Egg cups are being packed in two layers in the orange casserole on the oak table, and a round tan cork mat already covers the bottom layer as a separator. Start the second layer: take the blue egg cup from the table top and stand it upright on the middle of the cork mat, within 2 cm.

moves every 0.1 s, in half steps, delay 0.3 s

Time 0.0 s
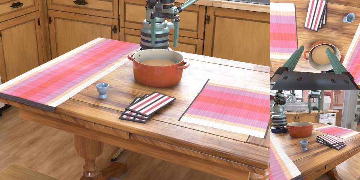C525 R524629633500600498411501546080

hold
R484504498500504500500
R462510495500512500500
R434518491500520500500
R411524488501526499500
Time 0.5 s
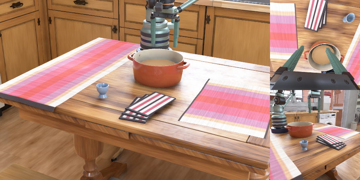C525 R524629633500600498411501546080

R397530488503530500500
R396532486501530499500
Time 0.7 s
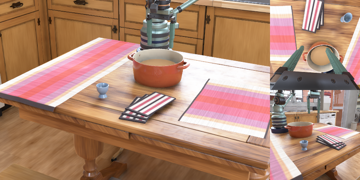C525 R519631632500600498414501551080

R398534486500528500500
R398538486500526500500
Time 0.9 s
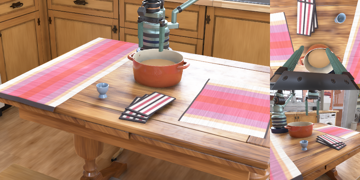C525 R508633630500600499420500559080

R400544488500524500500
R403548488500524500500
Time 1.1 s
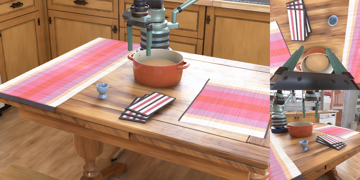C525 R500636629500600500425500566080

R410554489500522500500
R421560490500518500500
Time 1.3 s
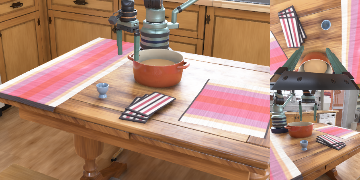C525 R487641628500600500433500575080

R439560491500512500500
R462554495500508500500
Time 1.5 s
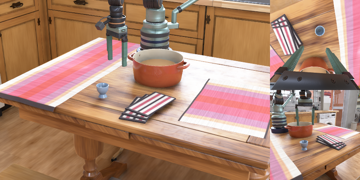C525 R479645627500600500438500579080

R480542497
R490528498500502500500
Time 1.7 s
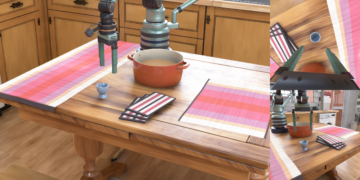C525 R468653625501600501445499584080

R497514500
R500506500
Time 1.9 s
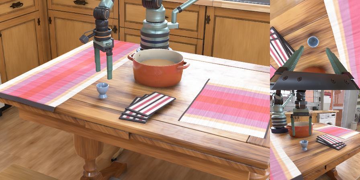C525 R465659625501600501447499585080

hold
hold
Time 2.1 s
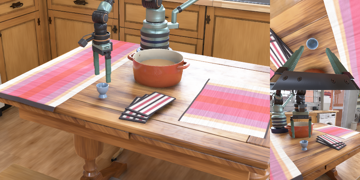C525 R464661625501600501448499585080

R501500499
R500512492499498501500
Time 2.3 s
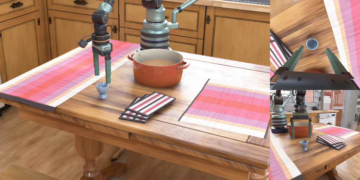C525 R464662625501600501448499585080

R499526484496498501500
R500542483493498504500
R500550486493498504493
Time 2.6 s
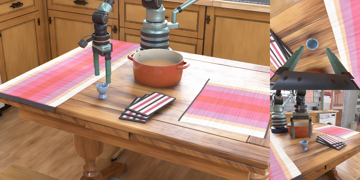C525 R464662625501600501447499585080

R499548490
R497538494499500501500
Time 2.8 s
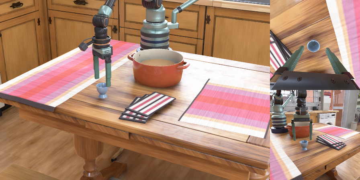C525 R464665623500600499447500585080

R499524499
R500514500
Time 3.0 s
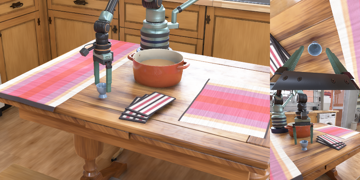C525 R464670622499600497446502584080

hold
R500502500500500500493
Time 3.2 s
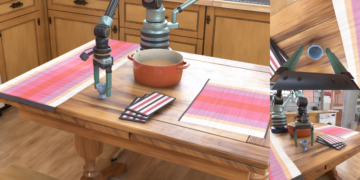C525 R464675621498600497446502584080

hold
R500500500500500500493
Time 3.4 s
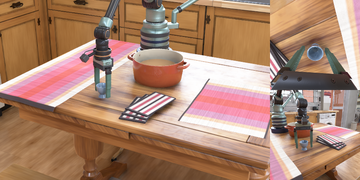C525 R464676621498600497446502584073

hold
R500500500500500500493
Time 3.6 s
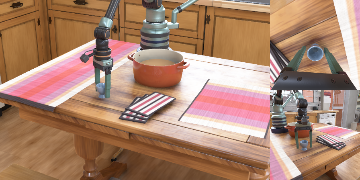C525 R464676621498600496446502584066

hold
R500500500500500500493
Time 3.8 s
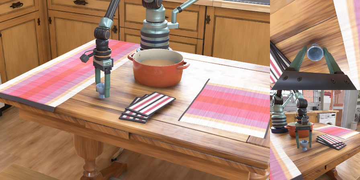C525 R464676621498600496446502584059

hold
R500500500500500500493
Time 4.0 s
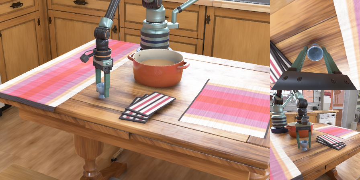C525 R464676621498600496446502584052

hold
R500500500500500500493
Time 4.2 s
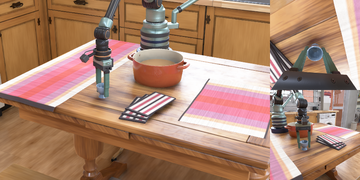C525 R464676621498600496446502584046

hold
R500496500
R501476501
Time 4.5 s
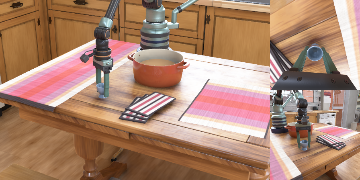C525 R464676621498600496446502584046

R506450506
R515424513500498500500
R529408522501496499500
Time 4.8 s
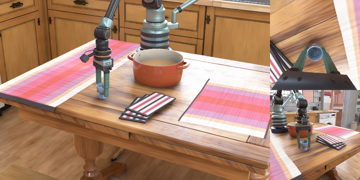C525 R464676621498600496446502584046

R542410532501494499500
R554418542501492499500
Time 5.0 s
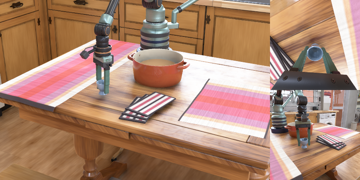C525 R464673621498600496446502584046

R565432548504490499500
R572444556504490499500
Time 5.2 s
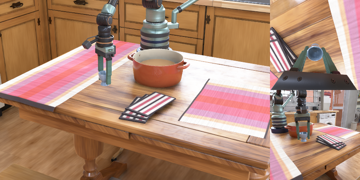C525 R467664623498600496445502584046

R579456560503486500500
R582468563501484499500
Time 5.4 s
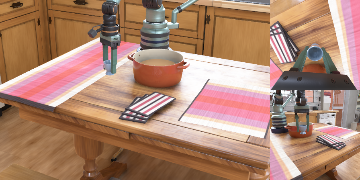C525 R473652628498600496443502582046

R583480564504482499500
R585490566504480499500
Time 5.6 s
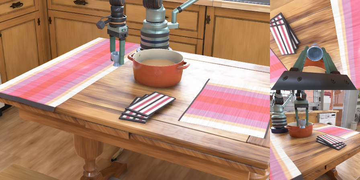C525 R481646634499600497440502580046

R586502567503478500500
R586514567503476500500
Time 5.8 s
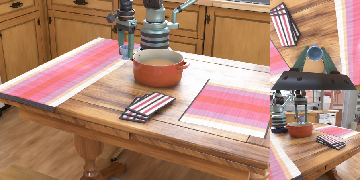C525 R489642641499600497435502576046

R579524560503474500500
R571532554503474500500
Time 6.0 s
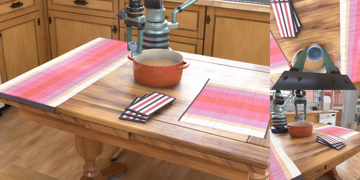C525 R496641646499600498431501572046

R554536542503478500500
R539536529501484499500
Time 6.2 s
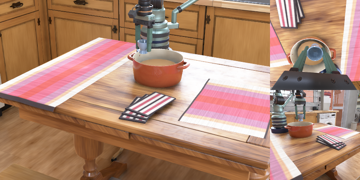C525 R507642655500600498424501565046

R522530518500492500500
R510520507500496500500
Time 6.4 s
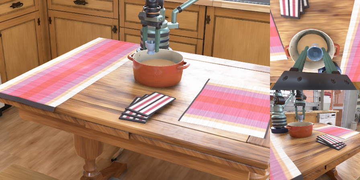C525 R513644659500600499419501559046

hold
R500502500
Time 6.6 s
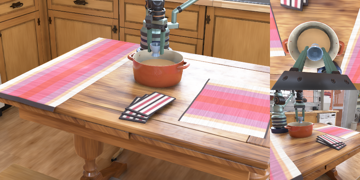C525 R519649664500600499415500552046

hold
hold
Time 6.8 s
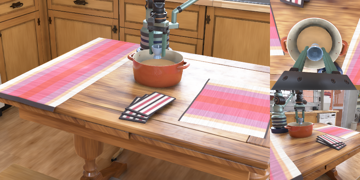C525 R520651665500600499414500551046

R501516501
R506532503500498500500
R506536503
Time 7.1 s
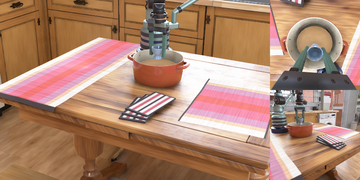C525 R520651665500600499414500550046

R501532501
R501522501
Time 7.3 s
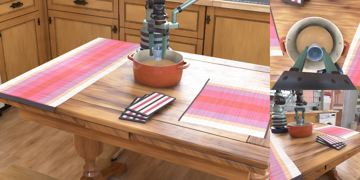C525 R521654665500600500414500550046

R501514501
R500506500
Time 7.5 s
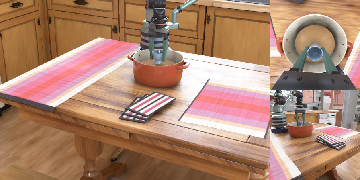C525 R521657665500600500413500550046

hold
hold
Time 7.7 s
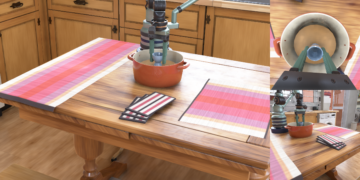C525 R521660666500600500413500550046

R500500500500500500534
hold
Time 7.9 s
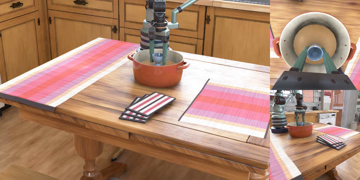C525 R521660666500600499413500550046

hold
hold
hold
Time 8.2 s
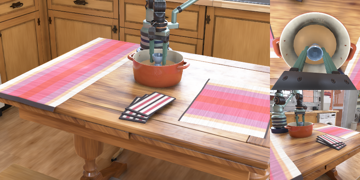C525 R521660666500600499413500550046

hold
R500488500
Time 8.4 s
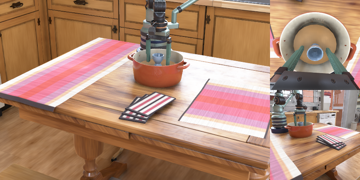C525 R521660666500600499413500550080

R500468500
R500444497497500500500
R500422497492500500500
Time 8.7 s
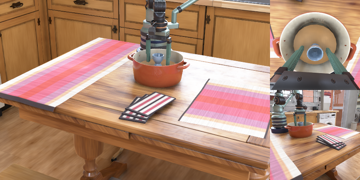C525 R521660666500600499413500550080

R500412497487500501500
R499416496484500501500
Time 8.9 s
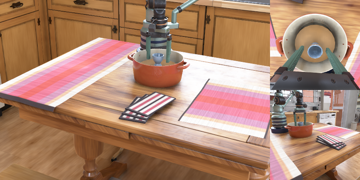C525 R521656666500600499413500550080

R500430494484500501500
R500444494486500500500
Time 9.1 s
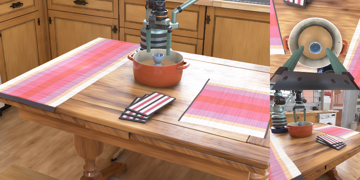C525 R521647665500600495413503550080

R500464497492500500500
R500484500
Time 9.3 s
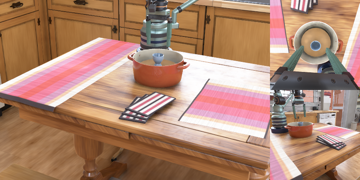C525 R521638665500599489413506549080

hold
R500500500500500500500
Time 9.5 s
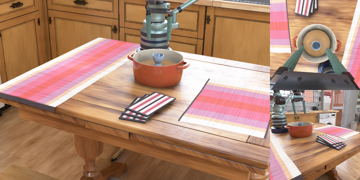C525 R521632664500599484413508549080

hold
hold
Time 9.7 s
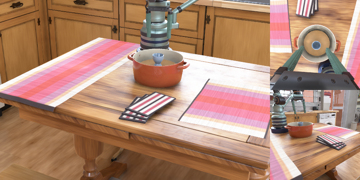C525 R521631664500599484413508549080

hold
hold
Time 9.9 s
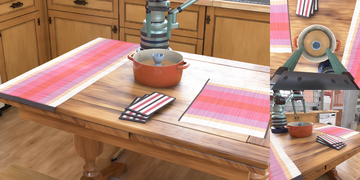C525 R521631664500599484413508549080

hold
hold
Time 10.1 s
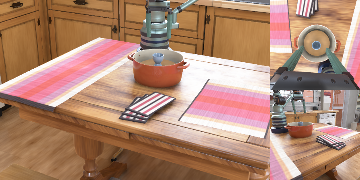C525 R521631664500599484413508549080

hold
hold
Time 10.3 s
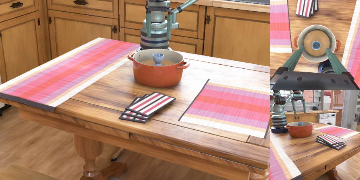C525 R521631664500599484413508549080

done
